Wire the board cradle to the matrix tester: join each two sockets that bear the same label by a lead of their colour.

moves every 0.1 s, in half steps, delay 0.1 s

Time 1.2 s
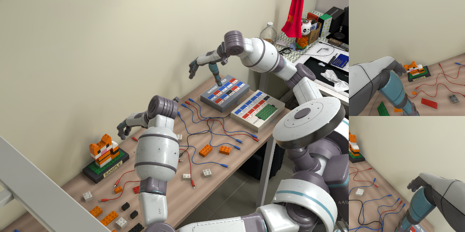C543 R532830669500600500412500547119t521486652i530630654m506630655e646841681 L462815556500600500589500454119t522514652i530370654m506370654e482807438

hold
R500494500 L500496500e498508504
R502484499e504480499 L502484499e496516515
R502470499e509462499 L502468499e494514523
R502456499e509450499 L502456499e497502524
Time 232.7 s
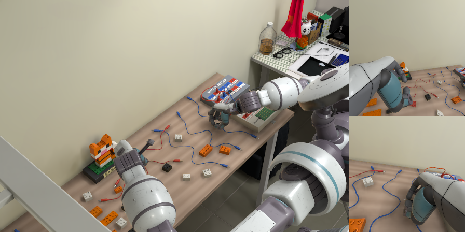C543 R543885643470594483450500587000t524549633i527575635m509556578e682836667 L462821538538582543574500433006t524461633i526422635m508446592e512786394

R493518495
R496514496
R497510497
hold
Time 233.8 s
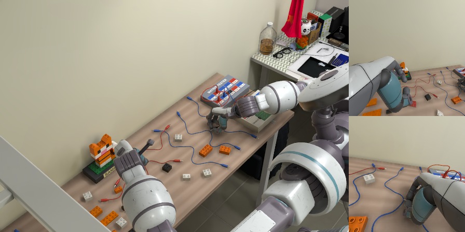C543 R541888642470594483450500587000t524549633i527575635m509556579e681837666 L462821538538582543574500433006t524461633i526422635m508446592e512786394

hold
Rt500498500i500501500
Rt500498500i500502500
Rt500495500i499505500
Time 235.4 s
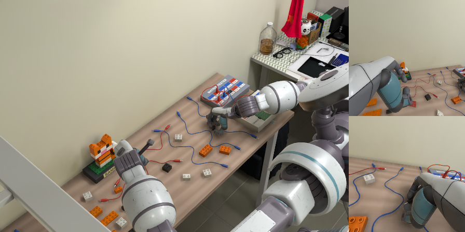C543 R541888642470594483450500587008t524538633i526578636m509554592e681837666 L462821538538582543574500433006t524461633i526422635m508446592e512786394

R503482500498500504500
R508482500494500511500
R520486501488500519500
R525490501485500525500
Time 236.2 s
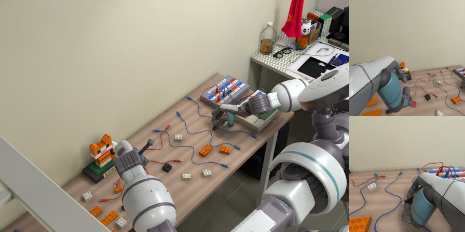C543 R547882641449581472451500587008t524538633i526578636m509554592e700834664 L462820538538582543574500433006t524461633i526422635m508446592e512786394

hold
hold
hold
hold
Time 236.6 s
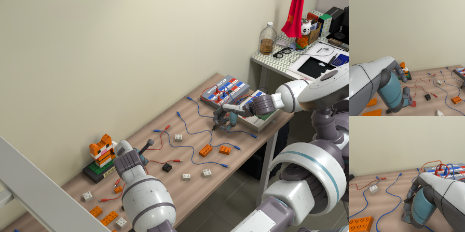C543 R548882641446579470451500587008t524538633i526578636m509554592e702834663 L462821538538582543574500433006t524461633i526422635m508446592e512786394

R501500499
hold
R500500503500494500500
R498502504500488500500
R498502507500480500500
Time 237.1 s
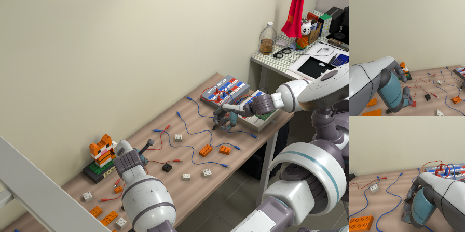C543 R548882641448579468447500585008t524538633i526578636m509554592e702833663 L462820538538582543574500433006t524461633i526422635m508446592e512786394

R500500508500472500500
R499498511500464500500
R498500510500460500500
R497498511500462500500
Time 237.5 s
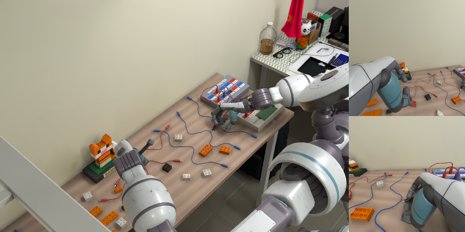C543 R548883642457579456428500570008t524538633i526578636m509554592e703825666 L462820538538582543574500433006t524461633i526422635m508446592e512786394

R497498511500462500500e486450520
R498498510499462501500
R497498511499462501500
R497500511499462499500
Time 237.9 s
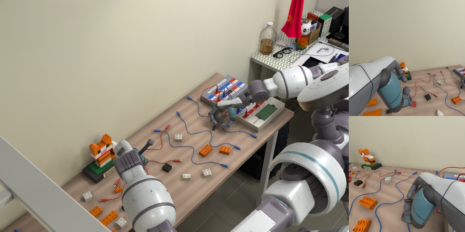C543 R548882644470579446412499548008t524538633i526578636m509554592e699817670 L462821538538582543574500433006t524461633i526422635m508446592e512786394

R497498511499460499500
R497498508500462500500
R497498505500464500500
R498500504500472500500
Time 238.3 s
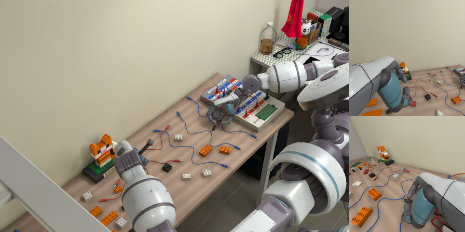C543 R548882646486579440403500523008t524538633i526578636m509554592e693818671 L462821538538582543574500433006t524461633i526422635m508446592e512786394

R498498504499480501500
R499498501500490500500
R500500500500496500500
hold
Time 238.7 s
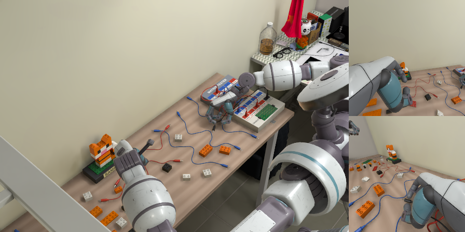C543 R548882646491579439401499514008t524538633i526578636m509554592e690820671 L462821538538582543574500433006t524461633i526422635m508446592e512786394

hold
R494502500
R487506498
R482512495500502500500
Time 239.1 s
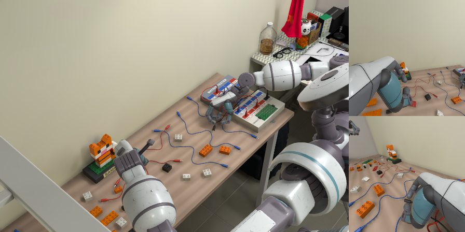C543 R547882646491579439401499514008t524538633i526578636m509554592e689821671 L462820538538582543574500433006t524461633i526422635m508446592e512786394

R479516495500504500500
R483518496
R490518498
R496516498
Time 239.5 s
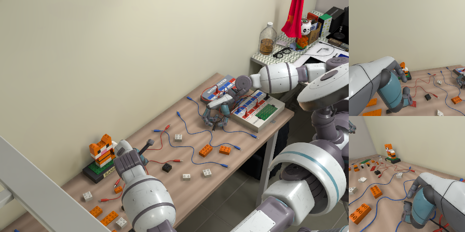C543 R543886645490579439401500516008t524538633i526578636m509554592e686823671 L462821538538582543574500433006t524461633i526422635m508446592e512786394

R500514500
R500512500
R500508500
hold
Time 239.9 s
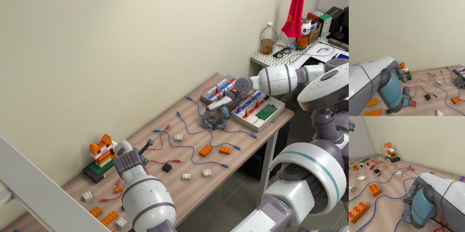C543 R543889645490579439401499516008t524538633i526578636m509554592e685825670 L462821538538582543574500433006t524461633i526422635m508446592e512786394

hold
hold
R500502500
R500504500
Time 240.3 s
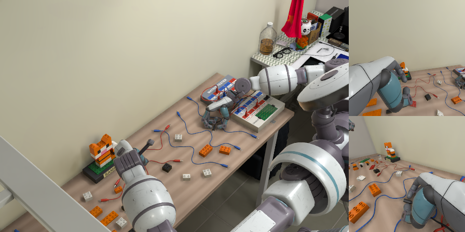C543 R543889645490579439401499516008t524538633i526578636m509554592e685825670 L462820538538582543574500433006t524461633i526422635m508446592e512786394

R500504500
R500504500
hold
hold
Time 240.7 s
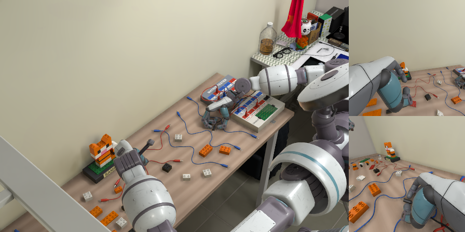C543 R543889645490579439401500516008t525538633i526578636m509554592e685825670 L462820537538582543574500433006t524461633i526422635m508446592e512786394

hold
R501504499500504500500t499503500i500496500e503492503
Rt500504500i501495500
R501504499500504500500i501494500
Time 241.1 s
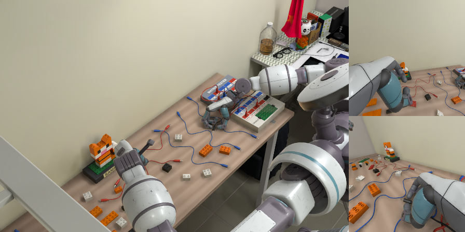C543 R543889645489579439402500517004t525540633i526575636m509554592e686823671 L462821538538582543574500433006t524461633i526422635m508446592e512786394

Rt499503500i501494500
Rt499503500i501495500
Rt499503500i501494499
Rt499500500i500498499
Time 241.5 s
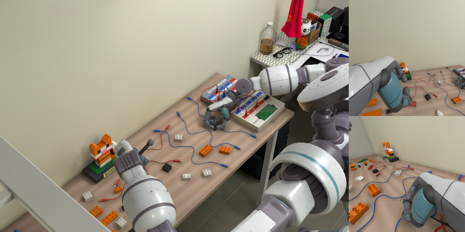C543 R543889645489579439402500518000t525542633i528569636m509554592e686823671 L462820537538582543574500433006t524461633i526422635m508446592e512786394

Rt499503499i500496498m500500498
Rt500505498i501494497m500499496
Rt500506498
Rm500500496
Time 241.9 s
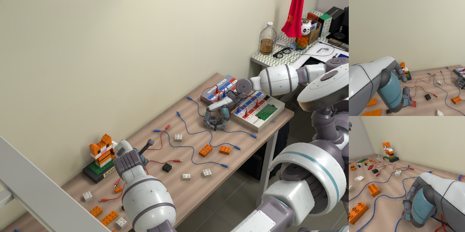C543 R543889645489579439402500518000t525543633i528568636m509554589e686823671 L462820537538582543574500433006t524461633i526422635m508446592e512786394

R499504501t500506498i501494497m500500496
Rm500500496
Rm500500496
hold
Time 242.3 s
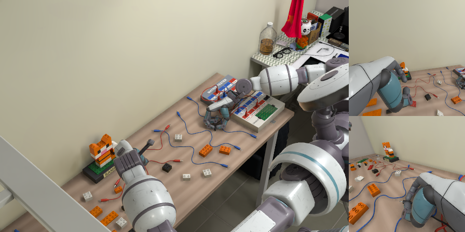C543 R543889645489579439402500518000t525543633i528568636m509554584e686823671 L462820537538582543574500433006t524461633i526422635m508446592e512786394

Rm500500496
hold
hold
R500500500t500509497i501492496m500502498
R500494500t500510496i501491495
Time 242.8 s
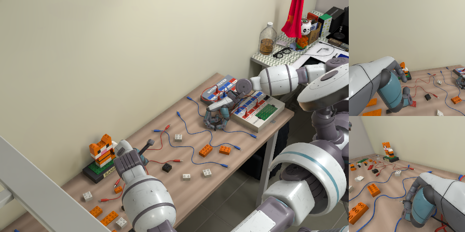C543 R543889645489579439402500518000t525543633i528568636m509554580e686823671 L462820537538582543574500433006t524461633i526422635m508446592e512786394

R499486501i502491495
R499478499t501507497i502493496
R499472499t501504498i501495497
R500468500
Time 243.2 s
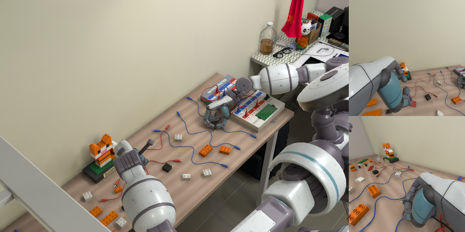C543 R543886645488579439402500518000t524543633i528568636m509556579e687822671 L462821538538582543574500433006t524461633i526422635m508446592e512786394

R501468501
R500474500
R500484500
hold
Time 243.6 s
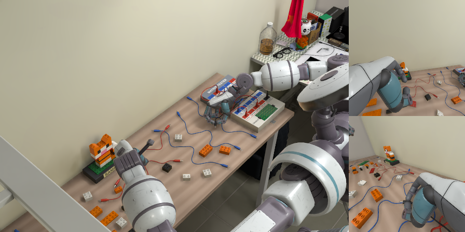C543 R543880645488579440402500518000t524543633i527568636m509556579e687820672 L462820538538582543574500433006t524461633i526422635m508446592e512786394

hold
R500502500
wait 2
R501496501501496501500
R504492504505494506500
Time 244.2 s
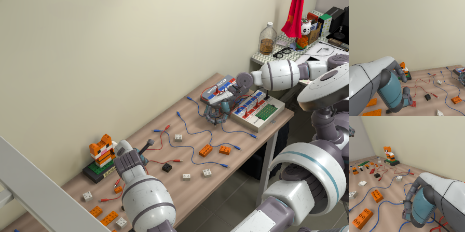C543 R543879645489579439402500518000t524543633i527568636m509556579e687820672 L462821538538582543574500433006t524461633i526422635m508446592e512786394

R508484509509490510500
R512476511511484515500
R515468514515480519500e517494498
R516468515516478521500
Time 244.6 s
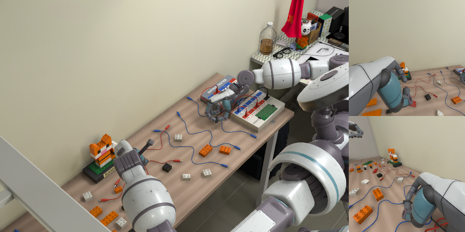C543 R545876647487582444401490509000t524543633i527568636m509556579e690820671 L462820538538582543574500433006t524461633i526422635m508446592e512786394

R516466518517478522500
R516470518516478521500t500505498
R516468518516478521500
R516468518516478521500t500506498i501494497
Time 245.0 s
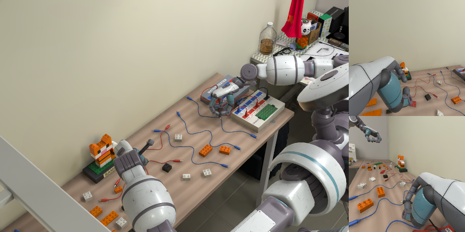C543 R548869651482586452404475491000t524543633i527568636m509556579e694820670 L462821538538582543574500433006t524461633i526422635m508446592e512786394

R516470518517478522500t501505498i501495497
R517468519517478522500
R517470522516478521500
R517470522516476521500e507498499
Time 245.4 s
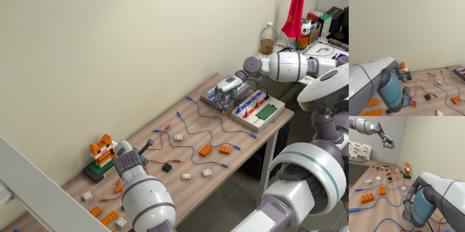C543 R552862655475588461412462471000t524543633i527568636m509556579e697821669 L462821538538582543574500433006t524461633i526422635m508446592e512786394

R516472521516476521500t501506498i501494497
R516472524516478521500t501505498i501495497
R516474524516478521500
R517476525517478522500
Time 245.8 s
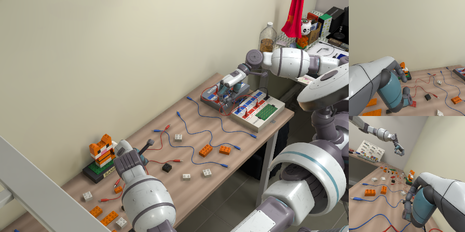C543 R555856661467588467425454453000t524543633i527568636m509556579e699821669 L462821538538582543574500433006t524461633i526422635m508446592e512786394

R517476525517478522500t501506498i501494497
R520478528517478519500t501505498i501495498
R518480529517476519500t501506498i501494497
R517484531516476521500t501507497e496498501
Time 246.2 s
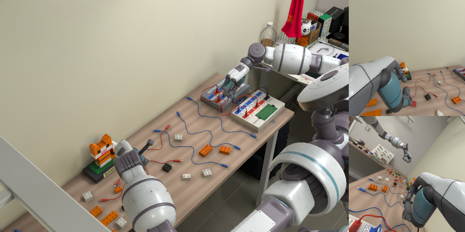C543 R559851666458587472441451436000t524543633i527568636m509556579e699822668 L462820538538582543574500433006t524461633i526422635m508446592e512786394

R518488532516478521500i501493496
R519490534517478519500
R519496534519478521500t501506498i501494497
R516498536519478521500t501507497
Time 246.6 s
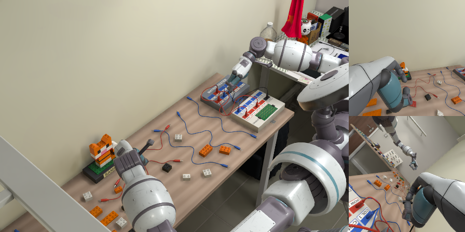C543 R562848673449583475461452421000t524543633i527568636m509556579e698822668 L462821538538582543574500433006t524461633i526422635m508446592e512786394

R515500538516478521500t501506498
R513502539516478521500t501506497i501493496
R511506539517478519500t501507497
R508508539517478519500t501508496i502492495e474504504
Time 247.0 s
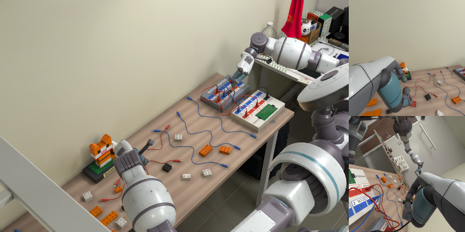C543 R565848681440576476482458411000t524543633i527568636m509556579e695825669 L462821538538582543574500433006t524461633i526422635m508446592e512786394

R505508539517478519500t501509496i502491495e473500506
R504508540519478521500t501510496
R501510540519478521500
R499514541519478521500
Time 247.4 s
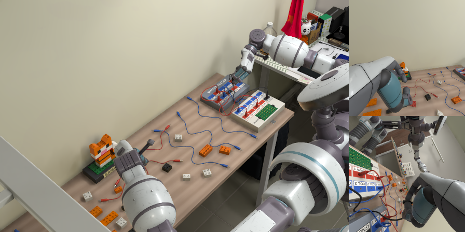C543 R566849690433570475503469405000t524543633i528568636m509556579e689826669 L462821538538582543574500433006t524461633i526422635m508446592e512786394

R497516538517478519500
R498520537517478519500
R497526532516482518500
R497534527515484514500
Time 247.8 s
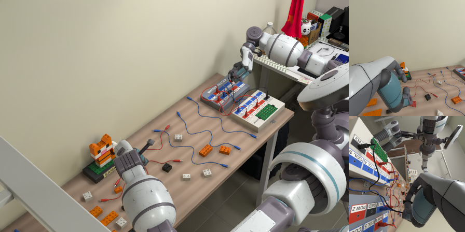C543 R566853697427562472522483404000t524544633i528568636m509556579e680828670 L462821538538582543574500433006t524461633i526422635m508446592e512786394

R498544518511490509500
R497552511507494507500e485512498
R500554506t501508496e493510498
R500548503t501505498i501494497
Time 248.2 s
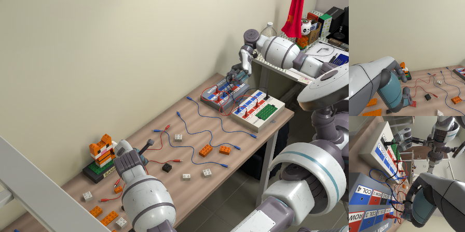C543 R565862701424558470530491405000t524544633i528568636m509556579e676830669 L462821538538582543574500433006t524461633i526422635m508446592e512786394

R500536500501500499500t501504498i501495497
R499524499
R500512500
R500508500
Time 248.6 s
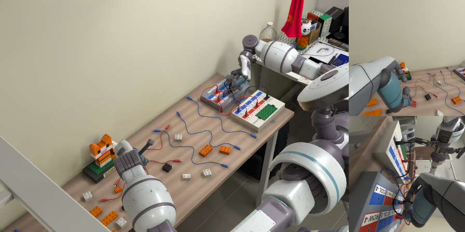C543 R565869701424558470531491405000t524543633i528568636m509556579e676832669 L462821538538582543574500433006t524461633i526422635m508446592e512786394

hold
hold
hold
R501504501497500500500
R501510504494500500500
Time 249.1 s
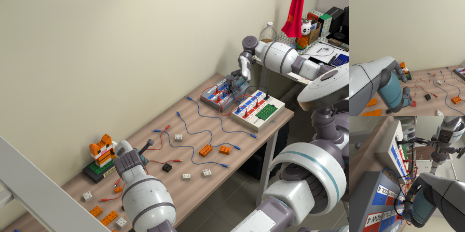C543 R565870701425559470530491405000t524543633i528568636m509556579e675833669 L462821538538582543574500433006t524461633i526422635m508446592e512786394

R501514504
R500514503497500500500
R500512503
R500510500
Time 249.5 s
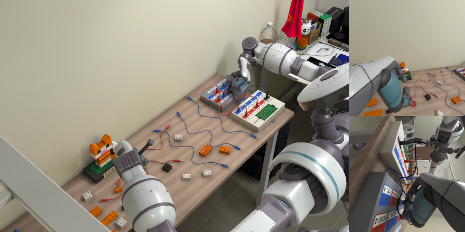C543 R565873702425558469530488405000t524543633i528568636m509556579e673834668 L462821538538582543574500433006t524461633i526422635m508446592e512786394

hold
hold
Rt501506497
Rt501505498
Rt502507497i501493496
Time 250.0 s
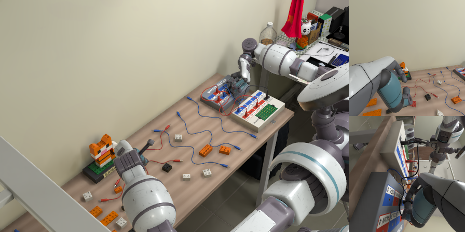C543 R565873702425558469530488405000t523543633i528568636m509556579e673834668 L462821538538582543574500433006t524461633i526422635m508446592e512786394

Rt502509496i501492495
hold
R499504501t502508497i501493496
R499506501
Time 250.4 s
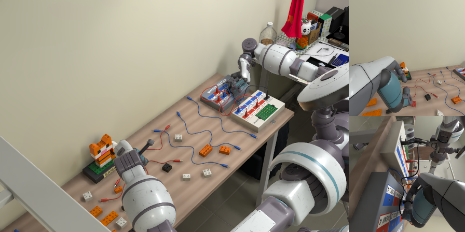C543 R565873702425558469530489405000t523543633i527568636m509556579e673834668 L462821538538582543574500433006t524461633i526422635m508446592e512786394

R499508501t502508496i501492495
R499508501t502510496i502490495
Rt502511495i502489494
R500506500t503513494i503488493
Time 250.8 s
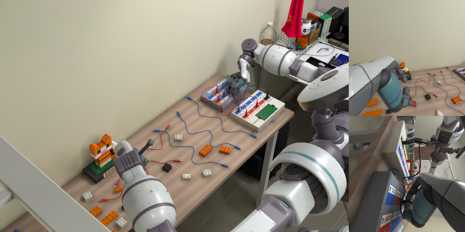C543 R565874702425558469531489405000t523543633i527568636m509556579e672835668 L462820537538582543574500433006t524461633i526422635m508446592e512786394

Rt503514493i503486492
Rt503515492i502485490
hold
hold
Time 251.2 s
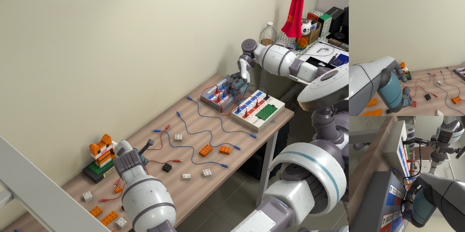C543 R565875702425558469531489405000t523544633i530568637m509556579e673835668 L462821537538582543574500433006t524461633i526422635m508446592e512786394

hold
R500506503
R500510503
R500516503
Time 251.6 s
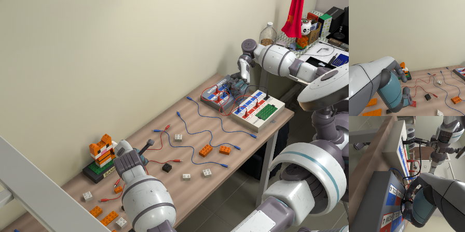C543 R565875702425558469531488405000t523544633i530568637m509556579e672835668 L462820537538582543574500433006t524461633i526422635m508446592e512786394

R499520501
R499520501
R499518501
hold
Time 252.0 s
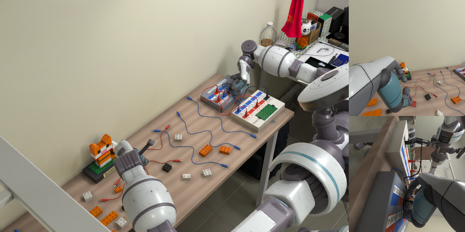C543 R565876702425558469531488405000t523544633i530568636m509556579e672835667 L462820537538582543574501433006t524461633i526422635m508446592e512786394

R497518503
hold
hold
hold
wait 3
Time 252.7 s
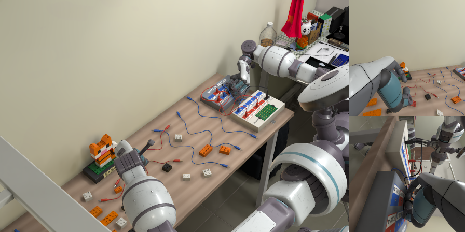C543 R565876702425558469531488405000t523544633i530568636m509556579e671835668 L462820537538582543574501433006t524461633i526422635m508446592e512786394

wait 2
R501508501
R503500500t503515493i500484491
R503498500t502511495i499489493m500499503
Rt502503499i499498497m500500507
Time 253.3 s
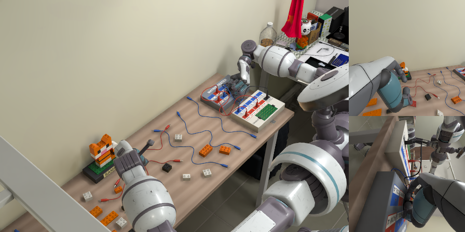C543 R565876702425558469530488405000t523544633i529568636m509556579e672836668 L461821538538582543574500433006t524461633i526422635m508446592e512786394

Rt502497500i499507499m500498510
Rt502496500i499508499m500499510
Ri498508500
Ri499503500m499501504
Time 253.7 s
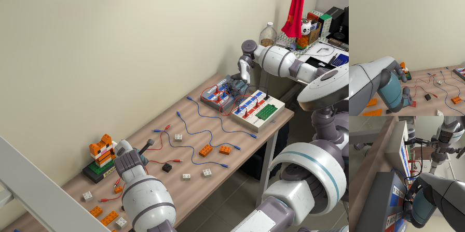C543 R565876702425558469530488405003t524541633i527575635m509554591e673836667 L462820537538582543574500433006t524461633i526422635m508446592e512786394

hold
Ri500499500m500500501
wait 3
R500498500
R499490501
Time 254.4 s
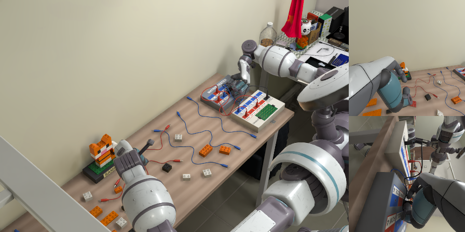C543 R565876702425558469530488405005t525540633i526576635m509554593e673835667 L462820538538582543574500433006t524461633i526422635m508446592e512786394

R496482501e500488506
R493476501
R494474500t499501500i500498500
R494478500t500505500i501495500
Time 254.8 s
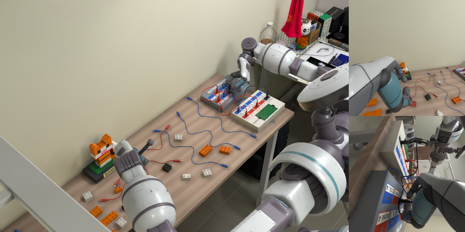C543 R564871702425558469530488405005t524540633i526576635m509554593e673833668 L462820538538582543574500433006t524461633i526422635m508446592e512786394

R496484498
R497492500i501495500
Rt499503500i500495500
Ri500495500
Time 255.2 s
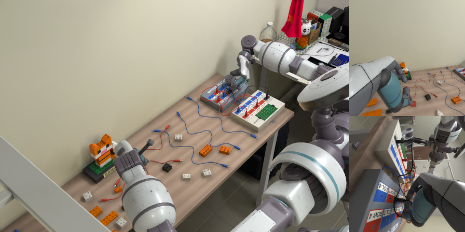C543 R564869702425558469530488405000t524545633i527569635m509554593e672833669 L462820538538582543574500433006t524461633i526422635m508446592e512786394

Rt500503500i501495500
Rt501504500i501495499
Ri501495499
R500504500t500505500i500499500
R499508501t500501499i500499499
